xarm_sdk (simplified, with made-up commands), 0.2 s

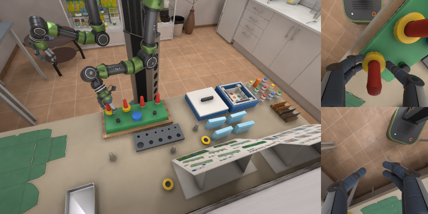R 396 -391 212, 0 0 -100, -37 93 0, 37, tips 0 -28 146, 12 27 147, -12 26 147. L 442 140 101, 1 0 -100, 9 100 0, 47, tips 0 33 145, 12 -31 147, -12 -32 147. Base. Camera 778 655 814, -56 -29 -78, -50 86 4
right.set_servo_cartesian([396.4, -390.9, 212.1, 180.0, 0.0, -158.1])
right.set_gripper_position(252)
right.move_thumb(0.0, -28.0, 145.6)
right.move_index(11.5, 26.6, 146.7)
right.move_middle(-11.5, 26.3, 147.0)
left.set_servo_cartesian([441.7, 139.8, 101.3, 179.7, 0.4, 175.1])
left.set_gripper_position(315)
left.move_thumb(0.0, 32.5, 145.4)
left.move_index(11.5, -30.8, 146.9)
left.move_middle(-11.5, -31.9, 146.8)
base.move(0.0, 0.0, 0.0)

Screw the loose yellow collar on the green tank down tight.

right.set_servo_cartesian([396.7, -390.8, 212.0, 180.0, -0.1, -158.1])
right.set_gripper_position(253)
right.move_thumb(0.0, -28.9, 145.6)
right.move_index(11.5, 27.1, 146.8)
right.move_middle(-11.5, 26.2, 147.0)
left.set_servo_cartesian([442.7, 139.3, 100.7, 180.0, -0.1, 153.6])
left.set_gripper_position(195)
left.move_thumb(0.0, 15.5, 140.4)
left.move_index(11.5, -16.8, 142.8)
left.move_middle(-11.5, -17.9, 142.8)
base.move(0.0, 0.1, 0.0)
